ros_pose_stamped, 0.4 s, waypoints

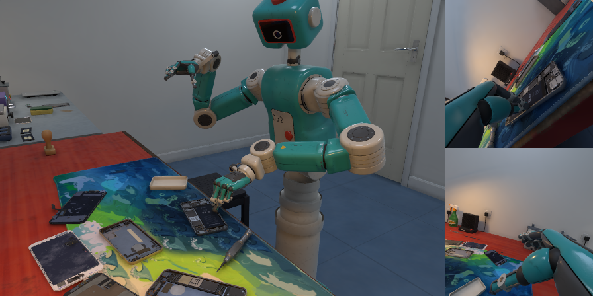R 355 -128 997, 45 66 -60, 88 -21 43, 63, tips 10 -8 81, 14 69 82, 3 70 83, -8 70 80, -19 69 68. L 431 179 765, 47 7 -88, -87 -13 -48, 0, tips 6 -35 81, 12 -30 82, 4 -32 45, -7 -28 38, -14 -27 35. Camera 745 728 1108, -49 -81 -31, -85 52 -1
right_pose: {position: {x: 0.3553, y: -0.1278, z: 0.9974}, orientation: {x: -0.642, y: -0.623, z: -0.438, w: 0.088}}
right_gripper: {position: 0.0634}
right_thumb: {thumb_x: 0.0098, thumb_y: -0.0076, thumb_z: 0.0813}
right_index: {index_x: 0.0139, index_y: 0.0694, index_z: 0.0821}
right_middle: {middle_x: 0.0026, middle_y: 0.0698, middle_z: 0.0827}
right_ring: {ring_x: -0.0083, ring_y: 0.0701, ring_z: 0.0803}
right_little: {little_x: -0.0186, little_y: 0.0686, little_z: 0.0676}
left_pose: {position: {x: 0.4308, y: 0.1790, z: 0.7646}, orientation: {x: -0.733, y: 0.634, z: -0.160, w: 0.186}}
left_gripper: {position: 0.0000}
left_thumb: {thumb_x: 0.0058, thumb_y: -0.0347, thumb_z: 0.0807}
left_index: {index_x: 0.0122, index_y: -0.0304, index_z: 0.0819}
left_middle: {middle_x: 0.0038, middle_y: -0.0317, middle_z: 0.0450}
left_ring: {ring_x: -0.0067, ring_y: -0.0283, ring_z: 0.0380}
left_little: {little_x: -0.0142, little_y: -0.0268, little_z: 0.0347}

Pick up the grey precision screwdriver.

right_pose: {position: {x: 0.3555, y: -0.1275, z: 0.9972}, orientation: {x: -0.642, y: -0.623, z: -0.439, w: 0.088}}
left_pose: {position: {x: 0.4165, y: 0.1784, z: 0.7626}, orientation: {x: -0.735, y: 0.633, z: -0.161, w: 0.184}}
left_thumb: {thumb_x: 0.0113, thumb_y: -0.0420, thumb_z: 0.0784}
left_index: {index_x: 0.0135, index_y: -0.0206, index_z: 0.0777}
left_middle: {middle_x: 0.0038, middle_y: -0.0304, middle_z: 0.0440}
left_ring: {ring_x: -0.0068, ring_y: -0.0285, ring_z: 0.0379}
left_little: {little_x: -0.0137, little_y: -0.0271, little_z: 0.0353}
